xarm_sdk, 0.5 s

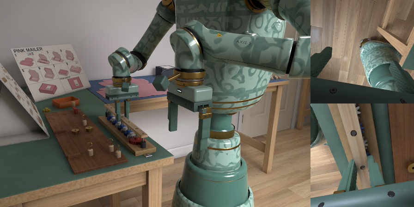R 337 -139 65, 0 0 -100, 100 0 0, 21. L 344 286 154, 0 0 -100, 0 -100 0, 110. Base. Camera 694 790 403, -45 -85 -28, -88 47 1
right.set_servo_cartesian([337.0, -139.0, 65.4, 179.9, 0.0, 90.0])
right.set_gripper_position(163)
left.set_servo_cartesian([344.0, 286.2, 153.9, 179.7, -0.2, 0.0])
left.set_gripper_position(850)
base.move(0.0, 0.0, 0.0)

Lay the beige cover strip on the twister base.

right.set_servo_cartesian([337.5, -139.0, 46.0, 179.9, 0.0, 90.0])
right.set_gripper_position(0)
